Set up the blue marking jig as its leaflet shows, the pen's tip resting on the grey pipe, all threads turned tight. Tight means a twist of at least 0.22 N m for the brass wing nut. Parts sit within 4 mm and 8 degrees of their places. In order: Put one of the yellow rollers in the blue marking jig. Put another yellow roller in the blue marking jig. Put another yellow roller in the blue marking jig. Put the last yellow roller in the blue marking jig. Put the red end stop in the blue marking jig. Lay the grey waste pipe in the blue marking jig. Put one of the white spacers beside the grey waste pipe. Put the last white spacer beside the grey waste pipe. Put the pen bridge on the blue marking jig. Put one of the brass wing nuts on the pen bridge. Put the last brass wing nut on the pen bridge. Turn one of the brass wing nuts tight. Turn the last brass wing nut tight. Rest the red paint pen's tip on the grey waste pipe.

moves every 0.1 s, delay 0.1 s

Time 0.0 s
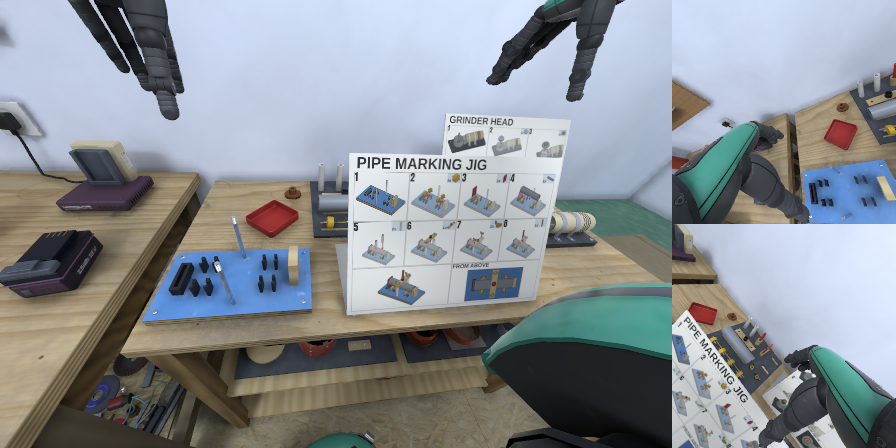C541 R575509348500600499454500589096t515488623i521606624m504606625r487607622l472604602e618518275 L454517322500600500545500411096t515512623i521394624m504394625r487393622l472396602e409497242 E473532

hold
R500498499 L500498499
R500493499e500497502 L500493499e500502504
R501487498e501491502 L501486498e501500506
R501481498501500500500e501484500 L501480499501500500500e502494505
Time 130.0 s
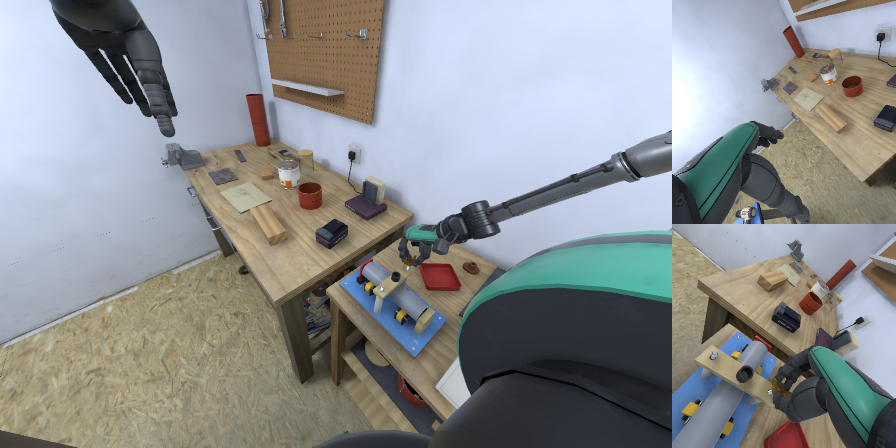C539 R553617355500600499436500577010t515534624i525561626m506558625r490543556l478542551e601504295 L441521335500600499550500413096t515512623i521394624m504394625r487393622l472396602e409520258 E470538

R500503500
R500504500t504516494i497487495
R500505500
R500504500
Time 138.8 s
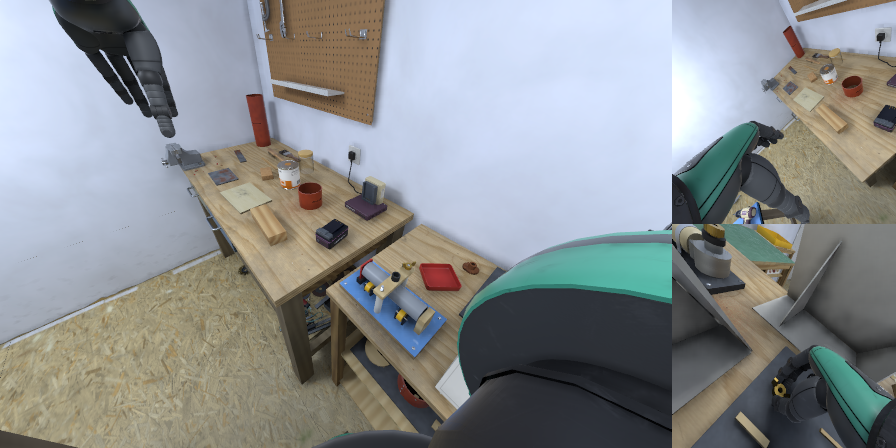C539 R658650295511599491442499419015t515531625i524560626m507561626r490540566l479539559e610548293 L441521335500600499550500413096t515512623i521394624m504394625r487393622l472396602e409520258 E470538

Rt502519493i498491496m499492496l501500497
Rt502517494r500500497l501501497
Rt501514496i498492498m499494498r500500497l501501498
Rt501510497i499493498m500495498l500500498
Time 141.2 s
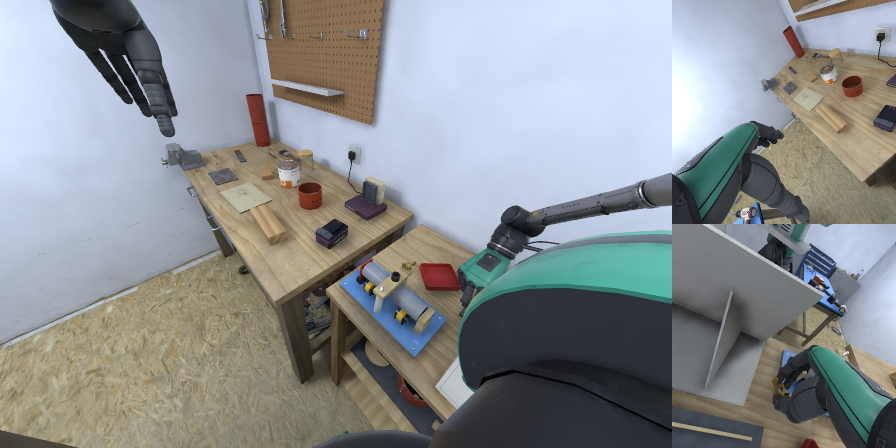C539 R582624328506599487411500455012t515533624i523560626m506560625r490542556l478542551e608517293 L441521335499600499550500413096t515512623i521394624m504394625r487393622l472396602e409520258 E470538

R445489512500509501500
R445489510500510501500
R445489509501510501500
R445489509501510501500
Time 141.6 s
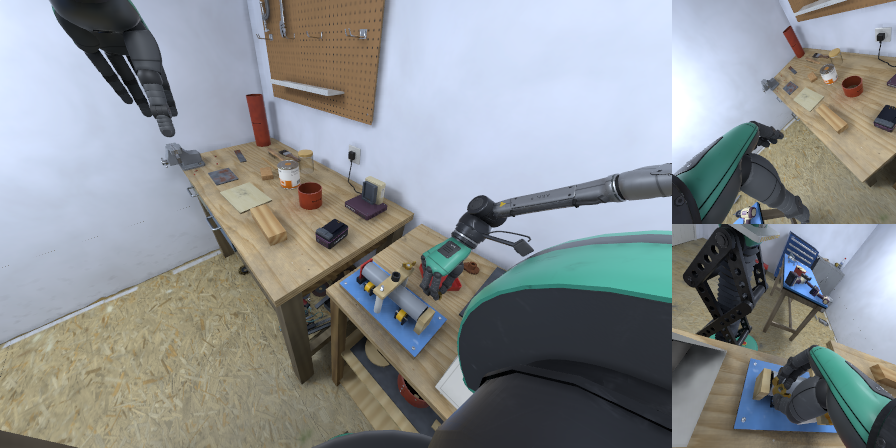C539 R559619333504599486406499467012t515533624i523560626m506560625r490542556l478542551e608519295 L441521335499600499550500413096t515512623i521394624m504394625r487393622l472396602e409520258 E470538

R445490509500509501500
R447491509500509501500
R457497507500508501500
R471504505501506501500
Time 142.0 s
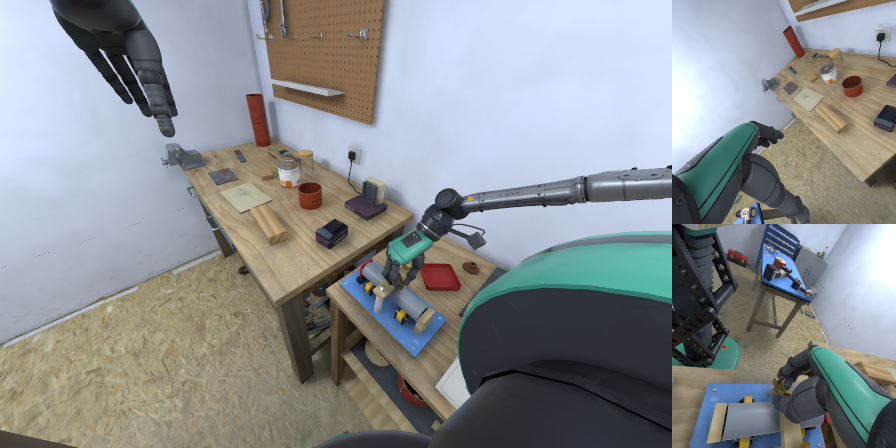C539 R539616336502599486403499478012t515533624i523560626m506560625r490542556l478542551e608525298 L441521335499600499550500413096t515512623i521394624m504394625r487393622l472396602e409520258 E470538

R486505502
hold
R499500500500500500500t501511497i499493498m499496499r500501500
hold
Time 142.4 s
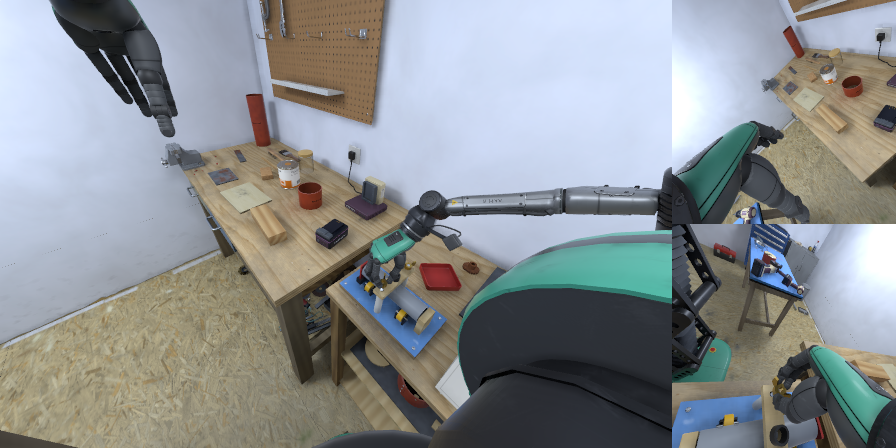C539 R531617337501599486401499483012t515533624i523560626m506560625r490542556l478542551e607532299 L441521335500600499550500413096t515512623i521394624m504394625r487393622l472396602e409520258 E470538

hold
hold
hold
R501500499
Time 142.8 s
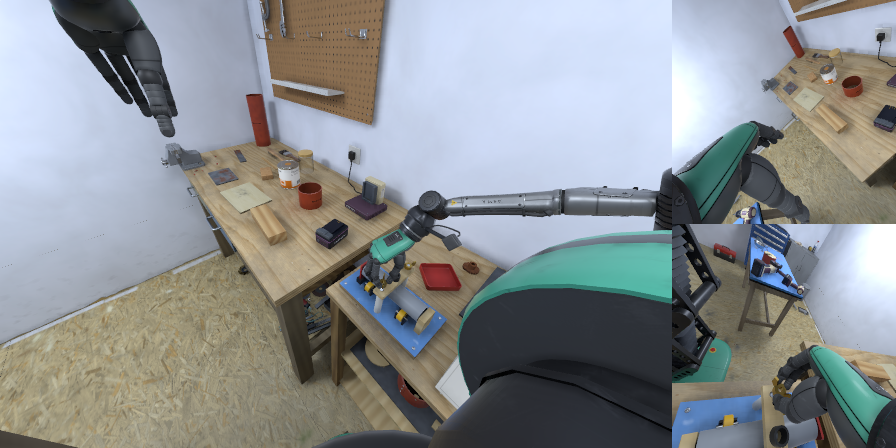C539 R531617337501599486401499483012t515533624i524560626m506560625r490543556l478542551e608533299 L441521335500600499550500413096t515512623i521394624m504394625r487393622l472396602e409520258 E470538

hold
hold
hold
R499501500
R499502500
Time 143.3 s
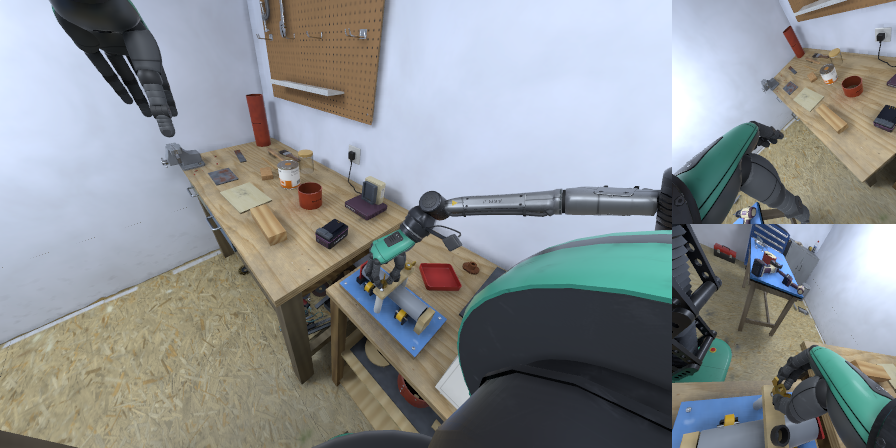C539 R531617337501599486401499483012t515533624i524560626m506560625r490543556l478542551e607533299 L441521335500600499550500413096t515512623i521394624m504394625r487393622l472396602e409520258 E470538

R500502500
R500503500
R500505500
R500505500
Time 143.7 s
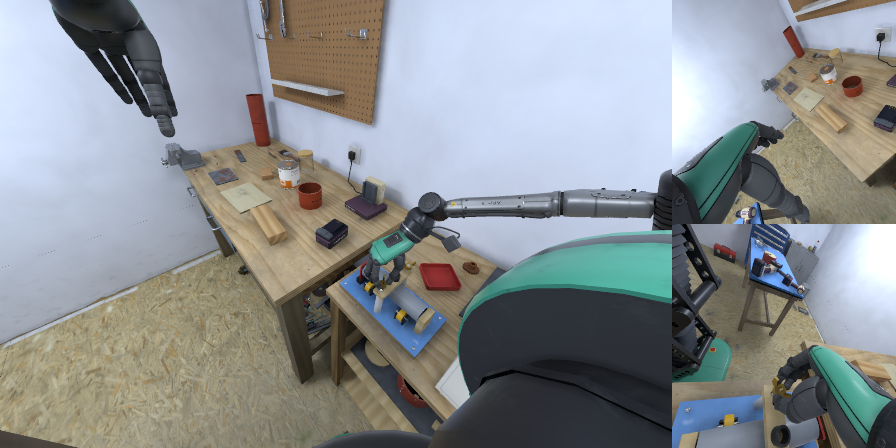C539 R531619337501599486402499483012t515533624i524560626m506560625r490543556l478542551e607535299 L441521335500600499550500413096t515512623i521394624m504394625r487393622l472396602e409520258 E470538

R500503500
hold
hold
hold
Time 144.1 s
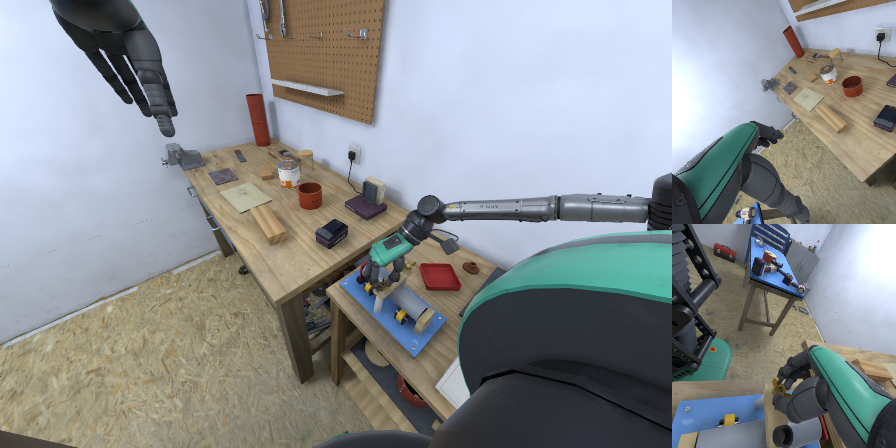C539 R531620337501599486401499483012t515533624i524560626m506560625r490543556l478542551e607536299 L441521335500600499550500413096t515512623i521394624m504394625r487393622l472396602e409520258 E470538

R500502500
R500504500
R500504500
R500503500500501500500
R500502500500508500500
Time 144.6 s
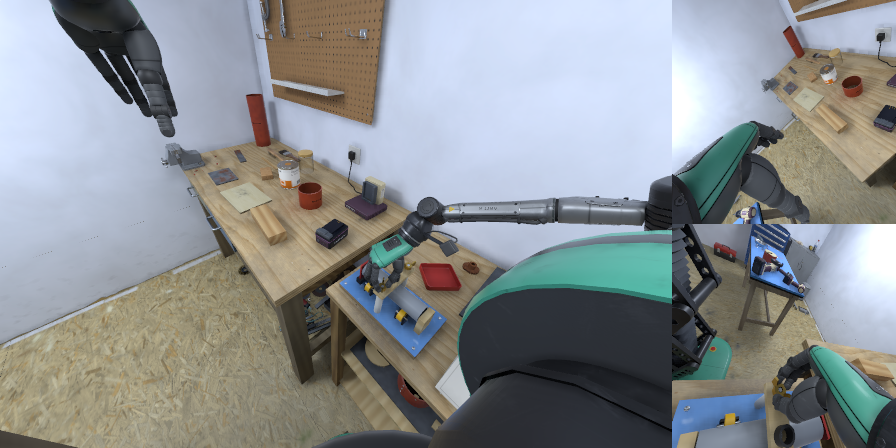C539 R531621337501599486401499483012t515533624i524560626m505560625r490543556l478542551e607537299 L441521335500600499550500413096t515512623i521394624m504394625r487393622l472396602e409520258 E470538

R501501500500515500500t501513496i499492497m500495498
R501501500500519500500t502515495i498492496m500494497
R500501500500520500500t503517495i498491497m500493497
R501501500500520500500i498491497
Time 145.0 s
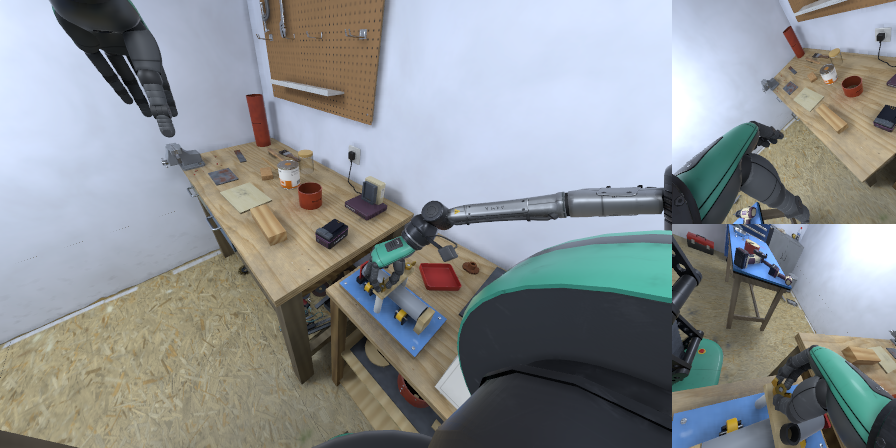C539 R531621337498599486400499504012t514533624i524559625m506560625r490543556l478542551e607527299 L441521335500600499550500413096t515512623i521394624m504394625r487393622l472396602e409520259 E470538

R501500500500519500500t503513496i499493498m500495498e499482496
R500500500500512500500t501504499i499498499m500498499
R500500500500505500500t500499500i500500499m500501500
Rt500499500i500501500m500501500
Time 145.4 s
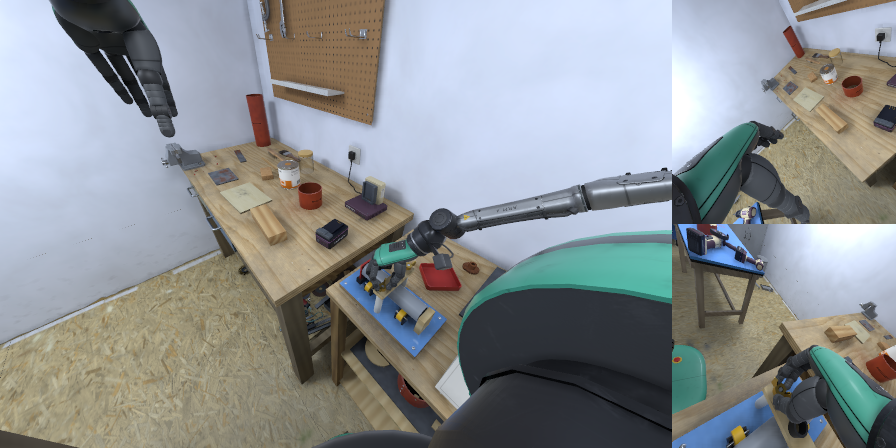C539 R531621337495599486403499525013t514532624i524560625m506560625r490543556l478542551e607522298 L441521335500600499550500413096t515512623i521394624m504394625r487393622l472396602e409520259 E470538

Rt500498500i500502500m500502500
Rt500498500i500502500m500502500
Rt500497500i500503500m500503500
Rt500498500m500502500
Rt501499500r500498502l500499501
Ri500501500m500501500r500498506l501498505
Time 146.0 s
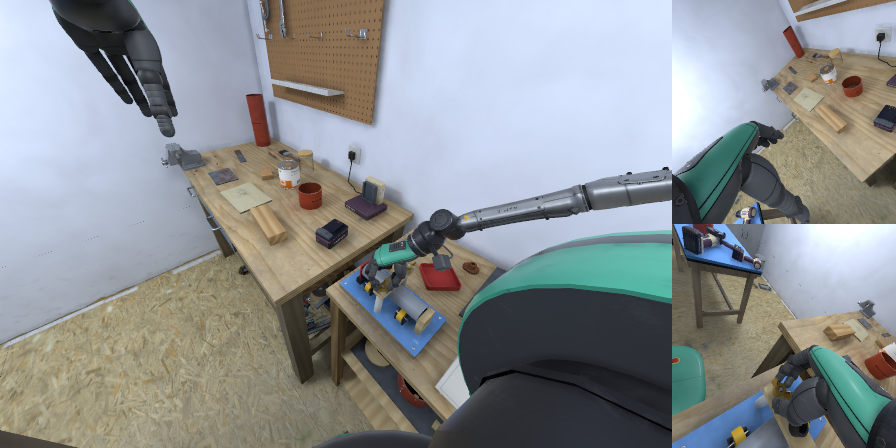C539 R531621337495599486403499525021t513528624i524564625m506564625r490543556l478542551e607521298 L441521335500600499550500413096t515512623i521394624m504394625r487393622l472396602e409520258 E470538

Rr500500505l500499504
Ri499501500m501501500r500500503l501498504
Rr500500502l501498503
Rr500500502l501499504
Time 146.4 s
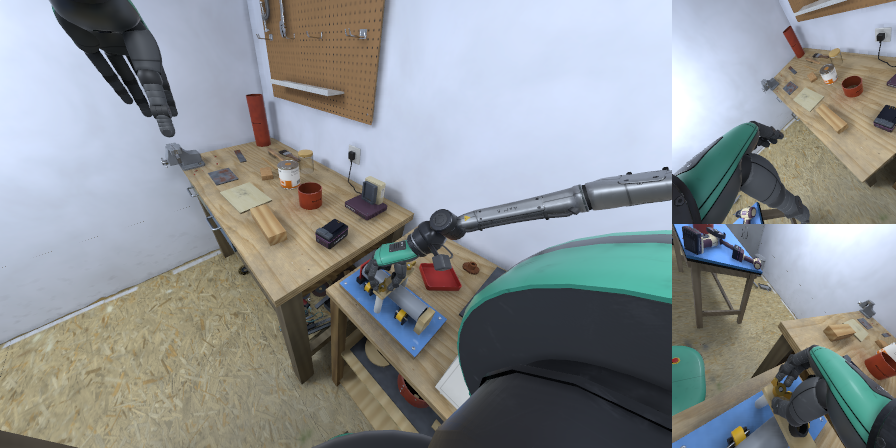C539 R531621337495599486403499525022t514528624i524565625m506565625r490541561l478539556e607522298 L441521335500600499550500413096t515512623i521394624m504394625r487393622l472396602e409520258 E470538

Rr500500502
R500498500r500500502
R500489499r500500502
R500479499
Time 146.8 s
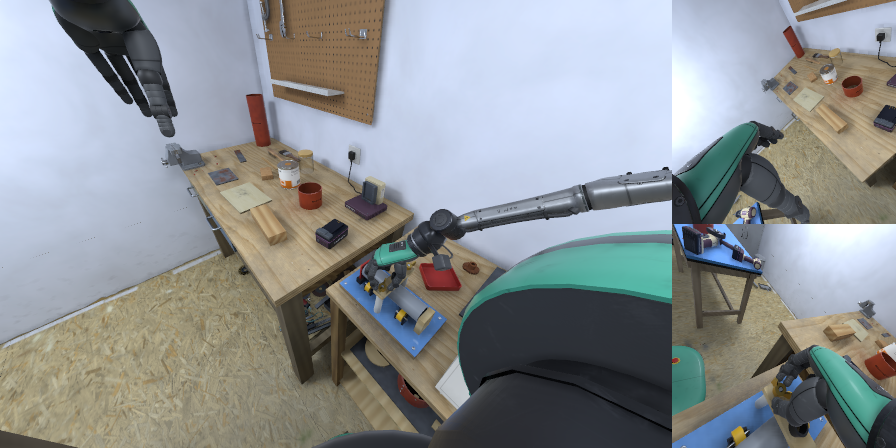C539 R531621337495599486403499525022t514528624i523565625m507565625r490541564l479539559e607520297 L441521335500600499550500413096t515512623i521394624m504394625r487393622l472396602e409520258 E470538

R500483499r500499501
R500493499r500499501
hold
hold
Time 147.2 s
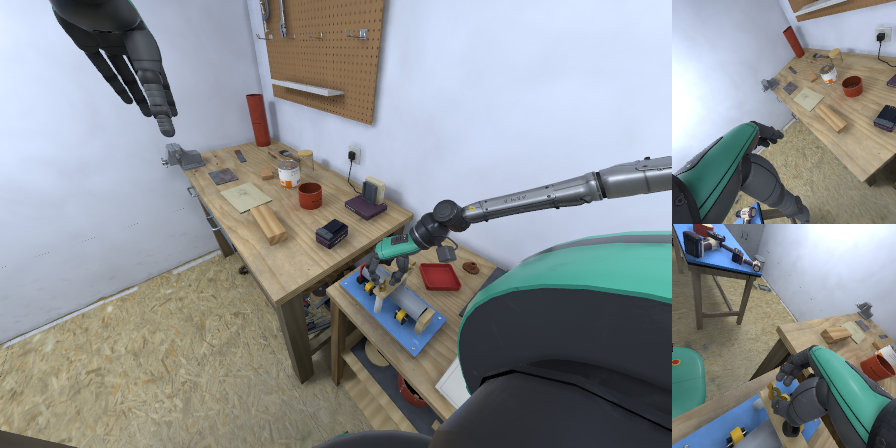C539 R532615337495599486403499525022t514528624i523565625m507565625r490540566l479539559e607516296 L441521335500600499550500413096t515512623i521394624m504394625r487393622l472396602e409520259 E470538

hold
hold
Rt505501500i501505501m500501501
Rt529514497i502519501m500513504r500499505l500500501
